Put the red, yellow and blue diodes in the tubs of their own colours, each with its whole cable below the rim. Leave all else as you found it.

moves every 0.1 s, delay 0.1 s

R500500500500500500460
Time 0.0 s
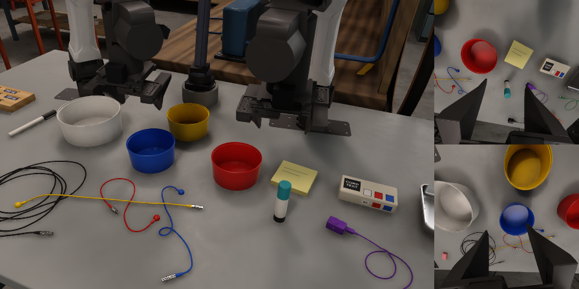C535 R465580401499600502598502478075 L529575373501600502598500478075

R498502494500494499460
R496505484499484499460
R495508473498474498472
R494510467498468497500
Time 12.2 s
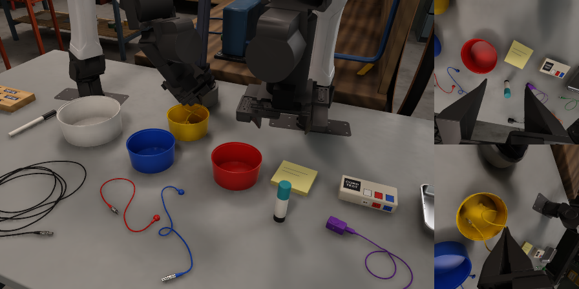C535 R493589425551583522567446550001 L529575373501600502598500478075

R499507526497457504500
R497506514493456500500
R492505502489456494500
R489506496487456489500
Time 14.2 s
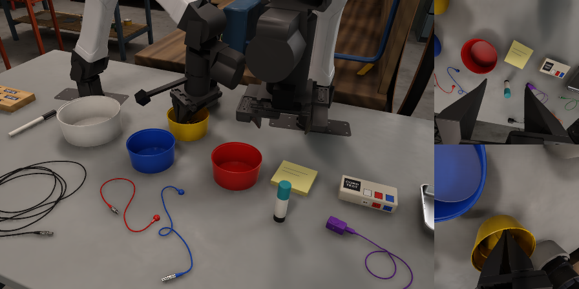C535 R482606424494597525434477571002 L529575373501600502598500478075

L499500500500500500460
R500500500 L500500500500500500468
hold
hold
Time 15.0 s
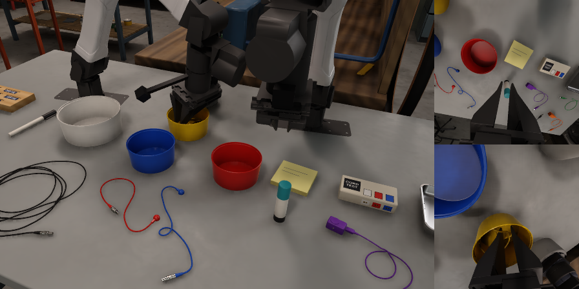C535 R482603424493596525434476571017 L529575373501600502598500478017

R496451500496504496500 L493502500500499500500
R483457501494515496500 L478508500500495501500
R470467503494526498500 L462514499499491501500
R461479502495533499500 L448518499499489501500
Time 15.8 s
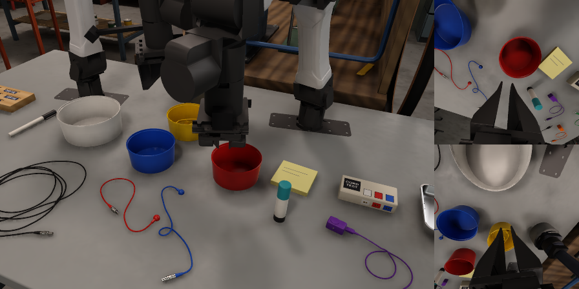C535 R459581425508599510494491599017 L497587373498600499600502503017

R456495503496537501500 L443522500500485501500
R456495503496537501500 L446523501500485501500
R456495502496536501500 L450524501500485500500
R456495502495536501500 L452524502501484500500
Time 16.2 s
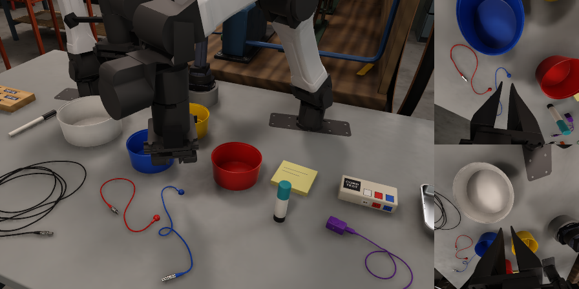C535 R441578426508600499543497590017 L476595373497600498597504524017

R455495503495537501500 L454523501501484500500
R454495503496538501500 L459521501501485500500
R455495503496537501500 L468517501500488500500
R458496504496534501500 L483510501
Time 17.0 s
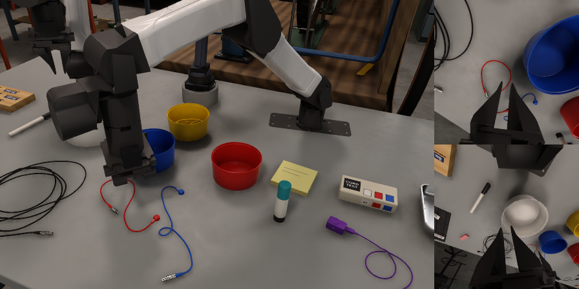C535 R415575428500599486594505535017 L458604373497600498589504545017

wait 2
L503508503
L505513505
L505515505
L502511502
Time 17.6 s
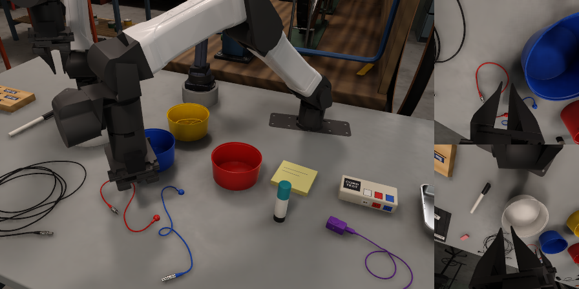C535 R415575428500599486594505535017 L460608374498600499590502544017

L499508500
L499511500
hold
L499511500
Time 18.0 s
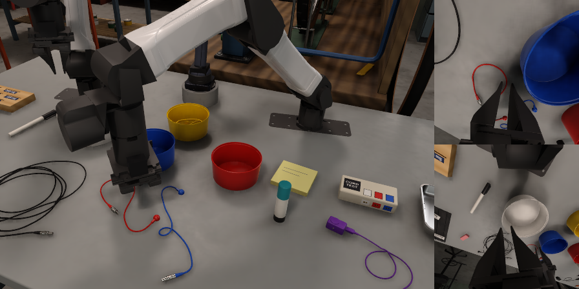C535 R415575428500599486594505535017 L460609374497600499589503545017

hold
L499510501499500500500
L499510500
L499511500500500499497
hold
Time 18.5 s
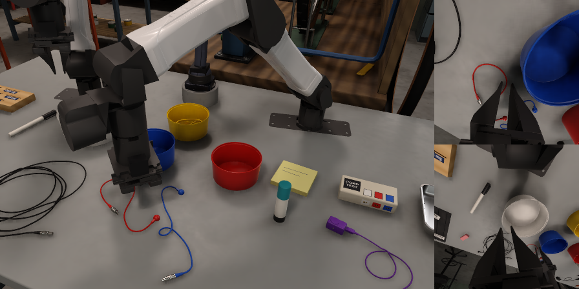C535 R415575428500599486594505535017 L460609375496600499589504545017

L499511499499499499497
hold
L498511499499500500497
hold
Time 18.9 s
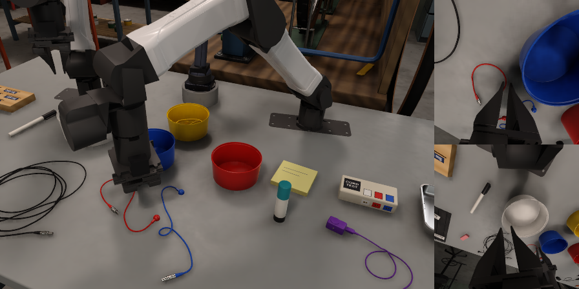C535 R415575428500599486594505535017 L461609375497600499589503545007

L497511498499500500497
hold
hold
hold
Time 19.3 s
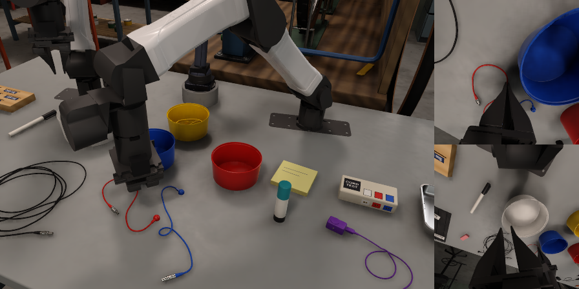C535 R415575428500599486594505535017 L461609375497600499589503545001

L496498498
L497484498499499500496
L498471498498499502500
L498462500497498505500
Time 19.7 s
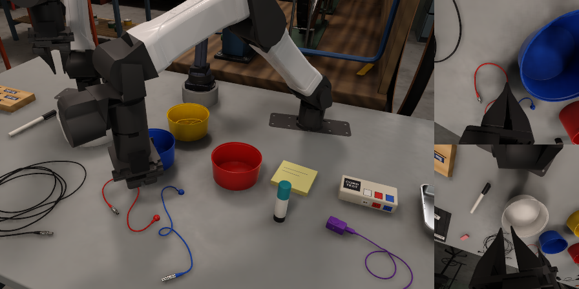C535 R415575428500599486594505535017 L461606375497600499589503545000

L498452502495497509500
L498443501493496513500
L499439502492495515500
L501440503493495516500
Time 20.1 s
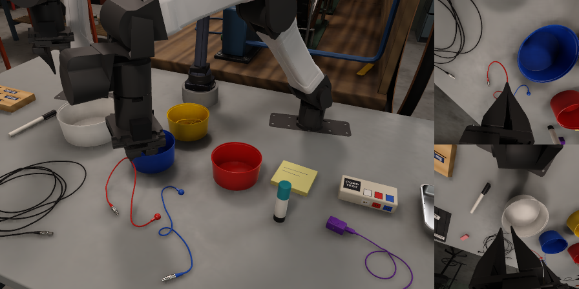C535 R415575428500599486594505535017 L460586374484598491586518549000

L506443503493495515500
L512447502493494514500
L523452504493493512500
L534459507493493510500
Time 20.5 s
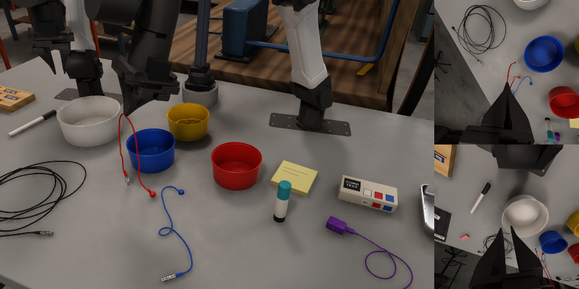C535 R415575428500599486594505535017 L462566375468593481577537551000

L545470509494494506500
L551482510494494503500
L554493510495495500500
L556499510496495498500
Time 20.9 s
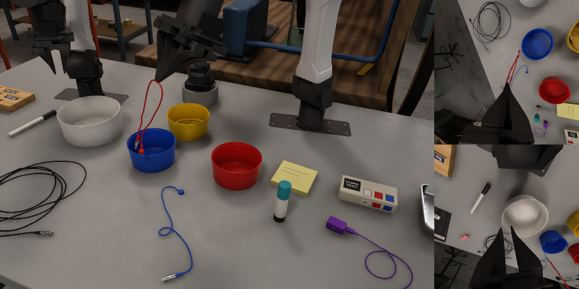C535 R415575428500599486594505535017 L481553378461587469568549554000

L557501509497495498500
L556501510497495498500
L551502510498496497500
L543502510498497498500
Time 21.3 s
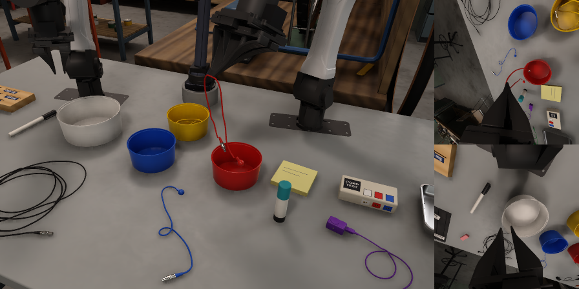C535 R415575428500599486594505535017 L501553381466586463566550556000

L526502506499498499500
hold
hold
hold
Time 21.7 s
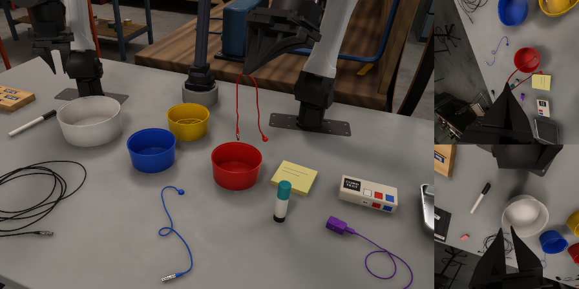C535 R415575428500599486594505535017 L512554383469586460565550557000

hold
hold
hold
hold
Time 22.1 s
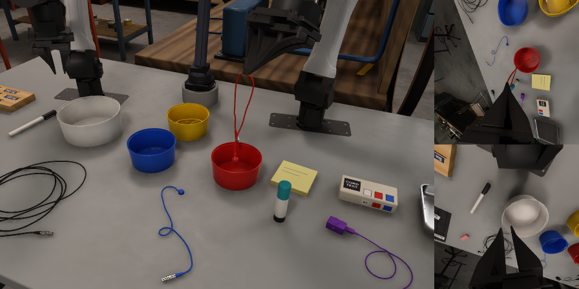C535 R415575428500599486594505535017 L512554383469586460565550557000

hold
hold
hold
hold
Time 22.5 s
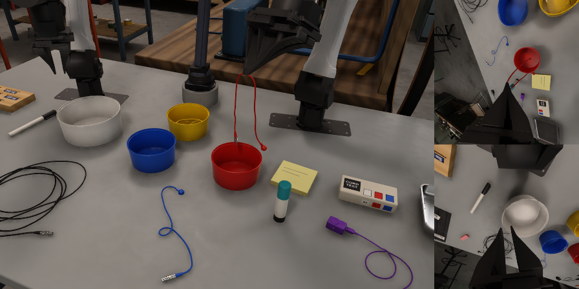C535 R415575428500599486594505535017 L512554383469586460565550557000

hold
hold
hold
hold
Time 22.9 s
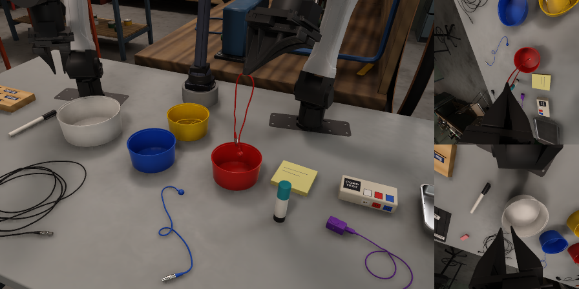C535 R415575428500599486594505535017 L512554383469586460565550557000

hold
hold
hold
hold
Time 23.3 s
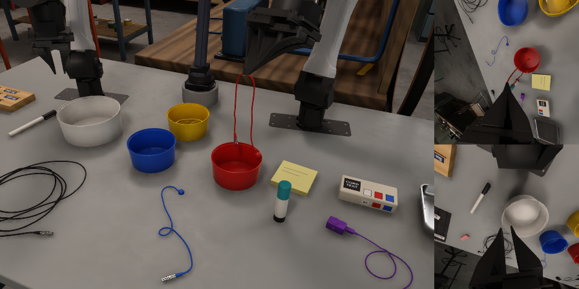C535 R415575428500599486594505535017 L512554383469586460565550557000

hold
hold
hold
hold
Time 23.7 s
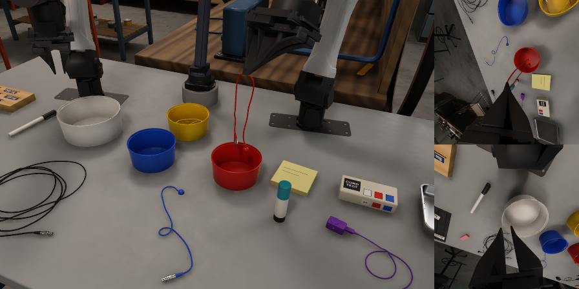C535 R415575428500599486594505535017 L512554383469586460565550557000

hold
hold
hold
hold
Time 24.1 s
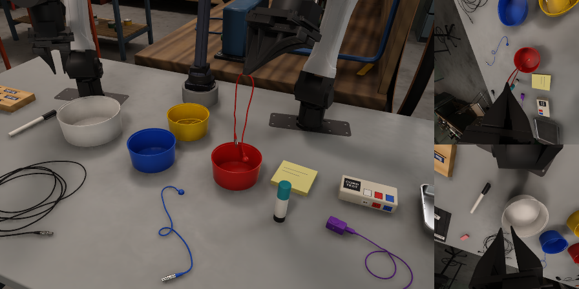C535 R415575428500599486594505535017 L512554383469586460565550557000

hold
hold
hold
hold
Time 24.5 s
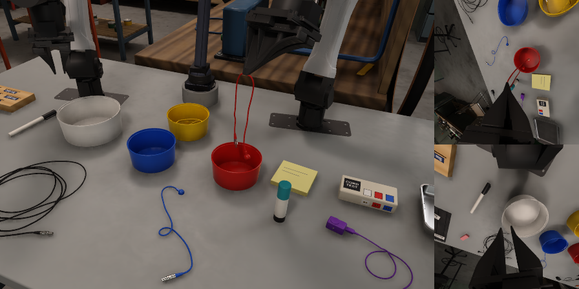C535 R415575428500599486594505535017 L512554383469586460565550557000

hold
hold
hold
hold
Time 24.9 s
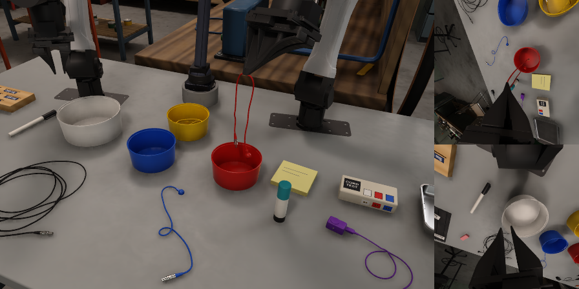C535 R415575428500599486594505535017 L512554383469586460565550557000

hold
hold
L500500501
hold
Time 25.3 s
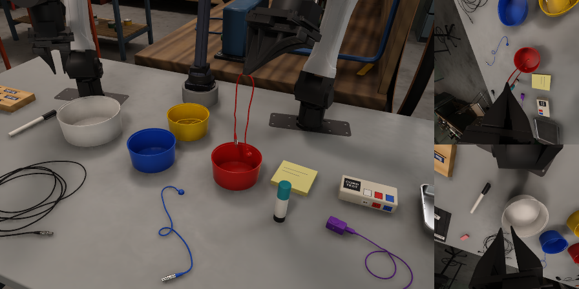C535 R415575428500599486594505535017 L512554383469586460565550557000

hold
hold
hold
hold
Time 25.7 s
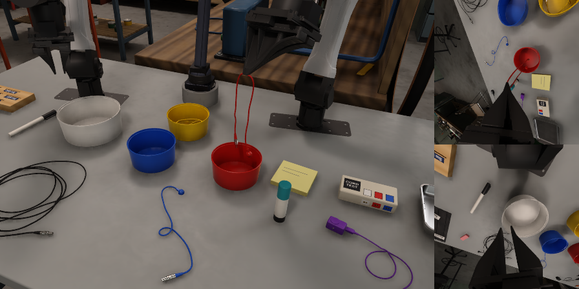C535 R415575428500599486594505535017 L512554383469586461565550557000

hold
hold
hold
hold
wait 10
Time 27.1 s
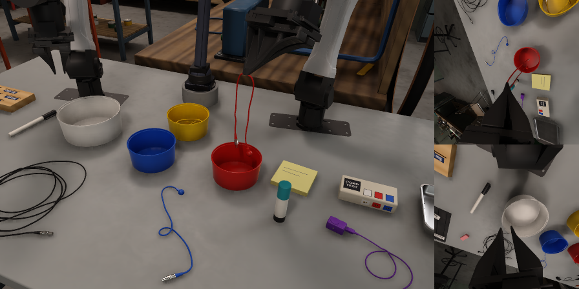C535 R415575428500599486594505535017 L512554383469586461565550557000

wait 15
L498514505501500499500
L496528509503500497500
L501535513507500493500
L508531516509500491500
